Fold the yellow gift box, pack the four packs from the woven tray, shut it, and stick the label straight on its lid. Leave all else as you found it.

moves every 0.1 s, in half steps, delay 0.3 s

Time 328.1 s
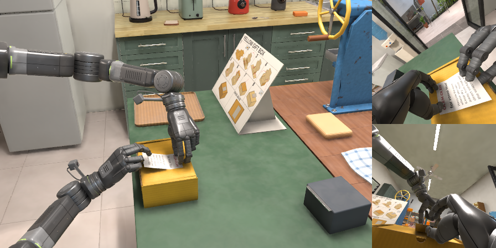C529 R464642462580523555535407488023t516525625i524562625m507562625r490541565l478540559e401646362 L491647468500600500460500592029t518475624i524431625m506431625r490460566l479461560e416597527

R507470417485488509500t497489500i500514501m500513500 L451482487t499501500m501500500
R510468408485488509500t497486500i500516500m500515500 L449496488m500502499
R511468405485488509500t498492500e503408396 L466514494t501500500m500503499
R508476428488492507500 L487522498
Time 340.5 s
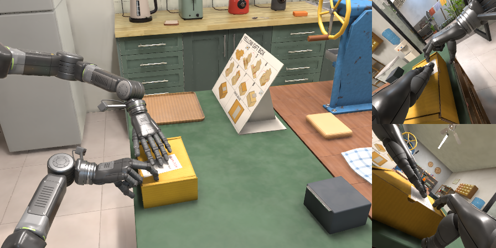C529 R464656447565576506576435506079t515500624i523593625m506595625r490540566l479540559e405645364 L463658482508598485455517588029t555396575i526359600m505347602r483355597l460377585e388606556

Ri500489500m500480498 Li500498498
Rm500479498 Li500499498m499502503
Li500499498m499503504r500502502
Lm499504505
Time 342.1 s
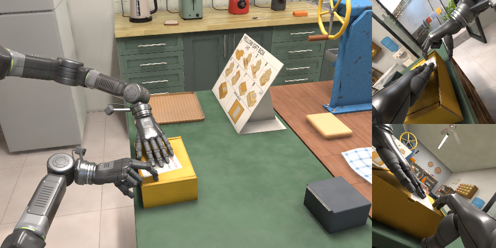C529 R464656447565576506576435506079t515500624i524593625m506594625r490540566l479540559e405645364 L466661484510597480465522591033t555397574i528354593m507343597r484353595l460377585e389610554

Ri500490501 Li500503503m493513514r495508508
Li500503505m493514515
Li500504506m493515515r495508509
L506518510m492515515r495508509
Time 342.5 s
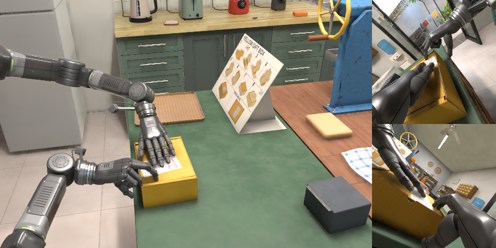C529 R464656447565576506576435506079t515500624i524593625m506594625r490540566l479540559e405645364 L468661484509597479469522592034t555397574i527352590m507343598r484353595l460377585e391611552

L508518514m492516516r495508509
Rm499477498 L510520517i500502502m492516515r494507507
Ri499491501 L511520519i500502502m492516516
L511522519i500502502m492517516
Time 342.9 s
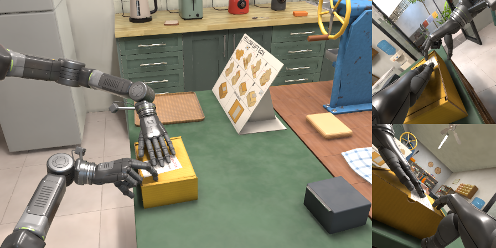C529 R464656447565576506576435506078t515500624i524593626m506594625r490540566l479540559e405645364 L468661484509597479470523593032t555397574i527355595m506344599r484354597l460377585e391611552

L511522519r496507507
L511522519
Ri499491500 Li499502503m492518516r497508508
Lm492519517
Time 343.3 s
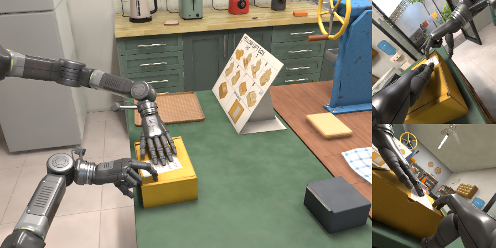C529 R464656447565576506576435506078t515500624i524593626m506594625r490540566l479540559e405645364 L469661486509597479470523593031t555397574i528356596m505345600r481355597l460377585e392611551

Li498502503
Li498502502m492519517r498508507
L504516511512494509500
Ri499492501 L504498507515498510500r498507507
L507478500516500511500m492519517r499508507
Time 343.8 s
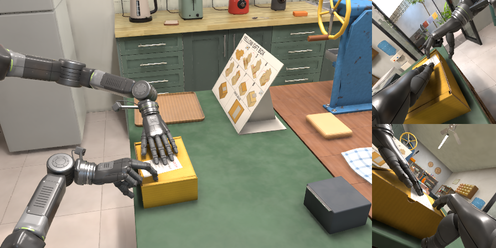C529 R464656447565576506576435506078t515500624i524592625m506594625r490540566l479540559e405645364 L470661486509597479470523593031t555397574i528356597m505345600r481355598l460377585e392611551

L515464491515502510500r500506506
Ri499493500 L526452482514504508500i501499499m496515512r501500501e544458481
Ri500493500 L542444473511506507500m497511507r502493494e558454465
L555436467509506504500m502499499r502493493
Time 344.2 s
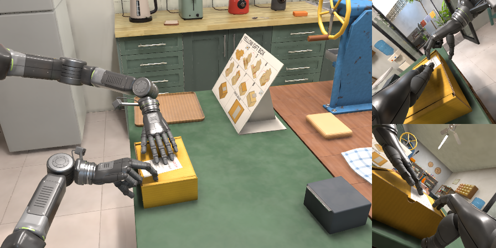C529 R464656447565576506576435506078t515500624i523592626m506593625r490540566l479540559e405645364 L470658486507598482472519594027t555397574i526358598m502351607r480361603l460377585e394608551

Ri500494501 L559434463507508503500i500499499m506488491
Rm500478498 L549442469507506503500m506486489
L528468484504504502500m504490491
Lm502492492
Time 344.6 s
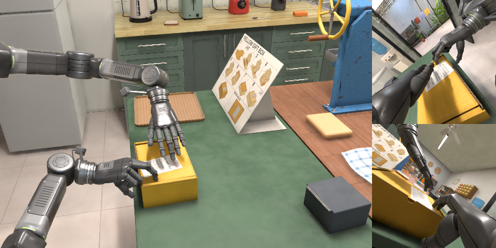C529 R464656447565576506576435506078t515500624i523592625m506593625r490540566l479540559e405645364 L478647482503599489476512596020t555397574i527357597m497366618r482357600l460377585e404600544

Ri500495500 Lm501494494
L500500500
Rm500478499
hold
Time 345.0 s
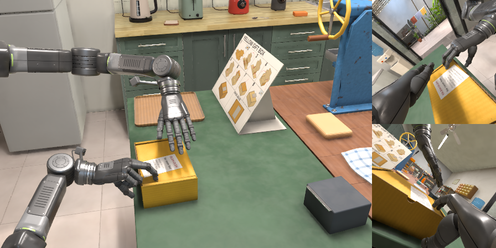C529 R464656447565576506576435506078t515500624i524592626m506593625r490540566l479540559e405645364 L484639477501600492479508597028t555396574i527356597m504350606r482356598l460377585e411595536

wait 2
Ri499496501 Lt502500500i500501501
Lt516514508i497508508m500515513r501504505
Lt522541526i492520518m499559524r502536521l501514511
Lt505570542i490529522m501597499r505584511l509555517
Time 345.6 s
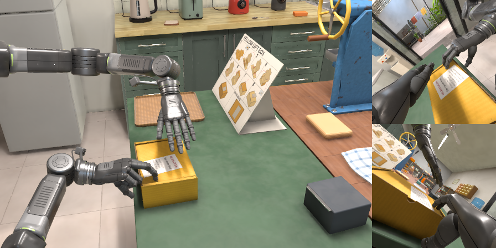C529 R464656447565576506576435506078t515500624i524592625m507593625r490540566l479540559e405645364 L484639477502600492479509597030t555396574i527356597m504346602r482356598l460377585e411596536

Lt466588542i492528518m502588463r507595469l517579491
Lt444577525i496520510m502548450r506562448l515564463
Lt455548507m501513469r503519458l514526459
Lt477523497m501501490l505502480
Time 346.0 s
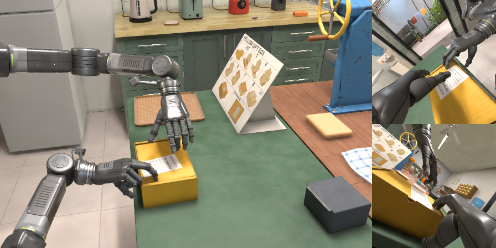C529 R464656447565576506576435506078t515500624i524593626m507594625r490540566l479540559e404645364 L484639477502600492479509597028t574448608i518380617m505430617r485420618l465415604e411596536

Ri499496500 Lt488508497m500500497l501500494
Rm499478498 Lt493503499l501500498
Lt495499500i500503501
L501504497t498489502i500512502
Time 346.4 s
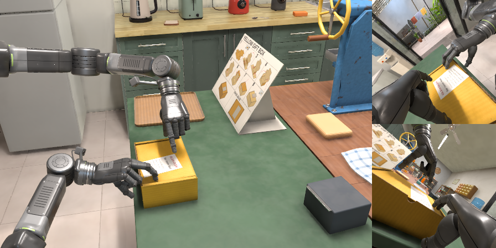C529 R464656447565576506576435506078t515500624i524593626m507594625r490540566l479540559e404645364 L484639477502600491479509597070t521510624i515394624m506456575r490459567l478460561e411596536

L501506495t500484501i500517499
L500508493t500486497i500514495
Ri500496500 L500510493t500490492i500511488
L499510491t500490486i501511485
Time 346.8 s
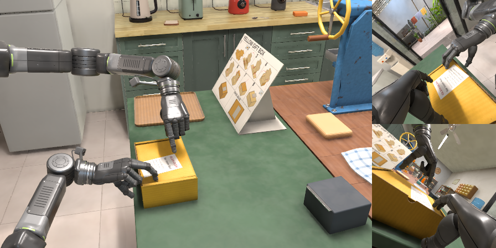C529 R464656447565576506576435506078t515500624i523593625m506594625r490540566l479540559e405645364 L484640477502600491479509597061t515505624i515403625m506456574r490460566l479461560e411596536

L501510490t500490486i501510489
L502508492t501491490i501503494
L500510493i500502498
Ri500497501 L500508493i500502499
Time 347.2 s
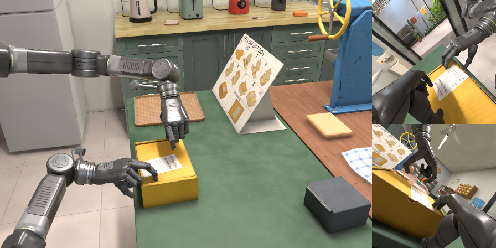C529 R464656447565576506576435506078t515500624i523593625m506594625r490540566l479540559e405645364 L484642476502600491479509597035t516489614i516421611m506456574r490460566l479461560e411597536

L502508492t500498499
L502508492t500495499i501504499m500500498r500500498l500500498
L502510492t500498500i500502500m500501500r500500499l500500499
Rm500478498 L500510493t500501500i500499500m500500501r500501500
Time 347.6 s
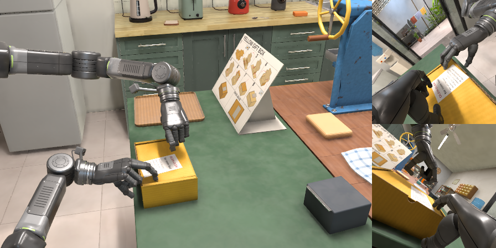C529 R464656447565576506576435506078t515500624i523593625m506594625r490540566l479540559e405645364 L484644474502600491479509597026t516482607i516425607m506456574r490460566l479461560e412598535

L500508493t500502500m500500501r500500501l500500501
L500508493
L502510492
Ri500497500 L501512495
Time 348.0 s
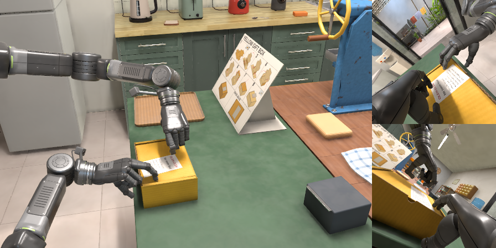C529 R464656447565576506576435506079t515500624i524593626m506594625r490540566l479540559e405645364 L484646473502600492479509597024t516480606i517426607m506457574r490460566l479461559e412599534

L501512497
L501514497
L501514497
L502514499
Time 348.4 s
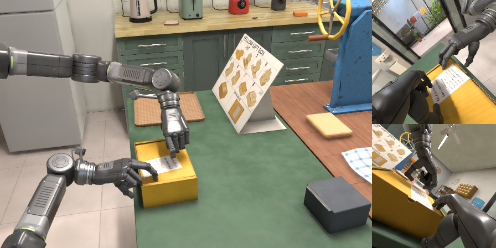C529 R464656447565576506576435506078t515500624i524593625m506594625r490540566l479540559e405645364 L484648471502600492479509597025t516481606i516425607m506456574r490460566l478461560e412600533

L502512499
Ri500497501 L502512499
L500512500
L500510500
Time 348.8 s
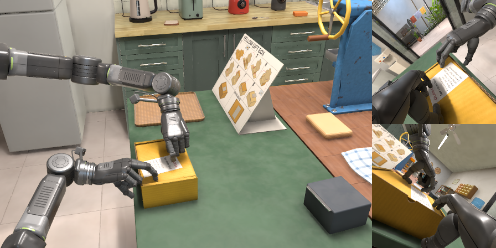C529 R464656447565576506576435506078t515500624i524593625m506594625r490540566l479540559e404645364 L484651471502600491479509597025t516481606i516425607m506456574r490460566l478461560e412601532

L500510500500500500500
hold
hold
L502510496t500501501
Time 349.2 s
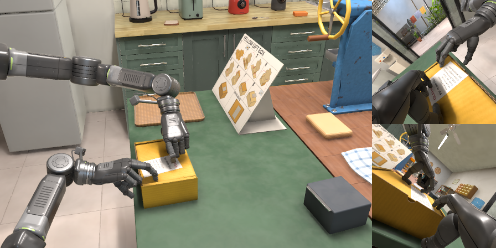C529 R464656447565576506576435506079t515500624i524593626m506594625r490540566l479540559e405645364 L484652471502600492479509597025t516480606i516425607m506456574r490460566l478461560e412602532

L505510492
L505510488
Ri499497500 L505512485t500500501e504498491
L506512487
L505512488
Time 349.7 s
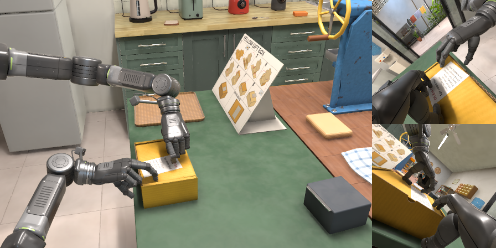C529 R464656447565576506576435506079t515500624i524593626m506594625r490540566l479540559e405645364 L484651470502600492478508597025t517481606i516425607m506456574r490460566l478461560e412602531

Rm500477498 L503512489
hold
Lt500498500
hold
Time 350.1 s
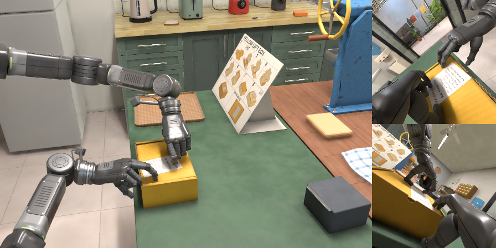C529 R464656447565576506576435506079t515500624i523593625m506594625r490540566l479540559e404645364 L485651469502600492478508597026t516482607i516425607m506456574r490460566l478461560e413601530

Ri500496500
R501526497 L501508490
R501528497 L502504487t501497500
R501530497i501497500 L502502487
R501530497 L502498487
R501530497 L502498487t501496499
L503496489t501495499
L503494489t501495498
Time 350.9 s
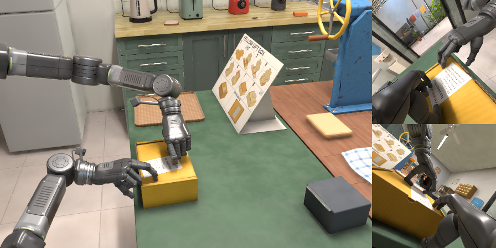C529 R464656447565576506575435506078t515500624i524593625m506593625r490540566l479540559e404645363 L485651469502600492478508597027t516483607i516425607m506456574r490460566l478461560e413601530

L501494490
Ri500498501
Lt500501500
Ri499497501 Lt499502501
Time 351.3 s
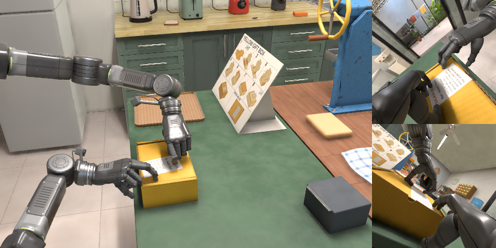C529 R464656447566575506575434506078t515500624i524593625m506593625r490540566l479540559e404645363 L485651468502600492479509597026t517481607i516425607m506456574r490460566l478461560e413601529

hold
hold
Lt500501500
L503500501
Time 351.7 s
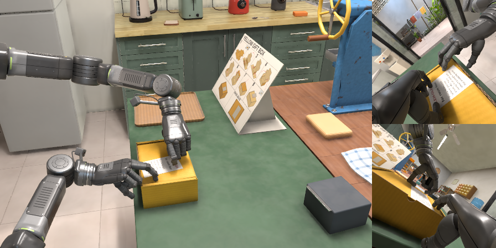C529 R464656447565575506575434506079t515500624i524593625m506594625r490540566l479540559e404645363 L485650467502600492479509597023t517479606i516425607m506456574r490460566l478461560e414601529

L504500502
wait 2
Rm501477499
hold
R499518498
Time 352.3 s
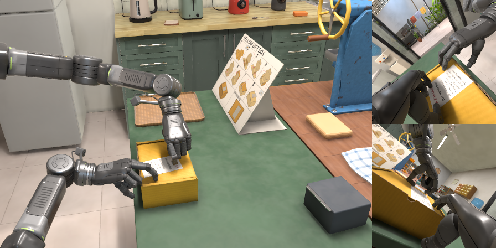C529 R464656447566575506575434506079t515500624i524593626m506594625r490540566l479540559e404645363 L485650467502600491479509597025t517481606i516425607m506456574r490460566l478461560e414601529

R499498498 L506500499503502501500
R492486507 L508500498505504501500
R483482522i500499500m499481498 L507500496507506500500
R475488536i500502500m499488498 L502500496507506500500
R468492544m499495499 L502498496505504501500
R470500543m500502500 L503498498505504501500
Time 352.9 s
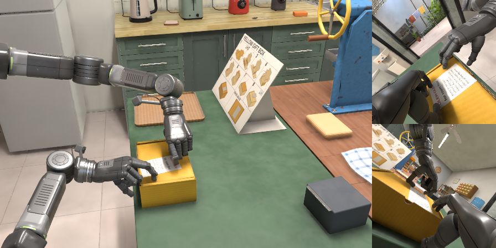C529 R463654447563577505577436506073t515500624i523591626m507584626r490540566l479540559e405645364 L486650467501600493480507598025t517481606i516425607m506456574r490460566l478461560e415600528

R477506535m500506501 L502500496505504501500
R484512524i500501499m500513501 L502504496505502501500
R490518511m500513501 L501508497
R497522502m500511500 L499512498
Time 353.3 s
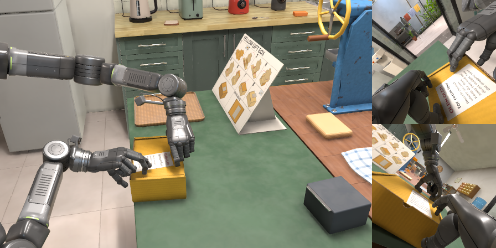C529 R458653455562579505578438507069t515500624i523592626m506575624r490540566l479540559e404647373 L487651466500600498484502599025t517481606i516425607m506456574r490460566l478461560e417598524

R499520498m500507499e501500495 L498514501
R499518498 L497514499i500500501
R502514499i500498501m501500500 L497514499500502500500
Ri500496501m501498501
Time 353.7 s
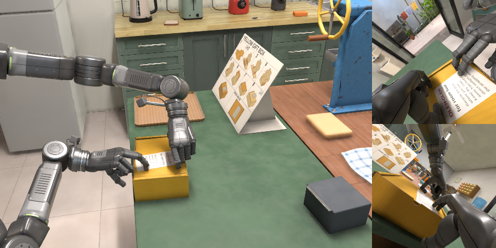C529 R456656458562578505578438506078t515500624i524594625m506593625r490540566l479540559e403648376 L488652466500600500484500599025t517481606i517426607m506456574r490460566l478461560e418598522

Ri500494501m501497501 Li500500502
Rm501496501
R505494492i500493501m501495501 L495494508
R503466482i500493502m501494502 L492460521t500500501
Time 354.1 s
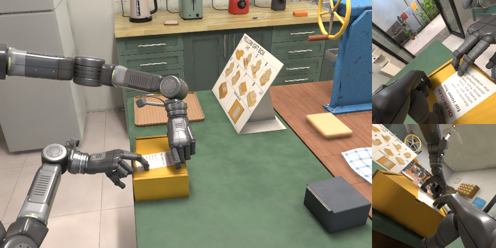C529 R455657458563578506577437506083t515500624i524597625m506598624r490540566l479540559e403648375 L488652466501600500485500599025t516481606i517426607m506456574r490460566l478461560e418598521

R504442467t500494500i500501502m500503502 L484436547t499506503i499493503
R501434455t500490499i500511500m500511500 L469438574t499511510i499488510e471472573
R501438443i500511498m499510499 L458452594t499510510i499492509e459476585
R504444437 L454458599t499506507i499495506
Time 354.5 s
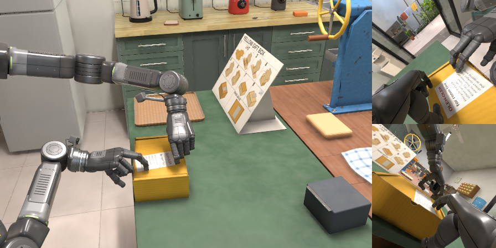C529 R456653456562579505578438507077t515500624i524591626m507593626r490540566l479540559e404648374 L487647469500600500485500599025t516481607i516425609m506456574r490460566l478461560e417597524

R509450432 L456460598t499502503i500499502
R511450428m500501500 L458458597
R507462442i500501500e510474450 L468470575
R503478470e506484475 L482484536
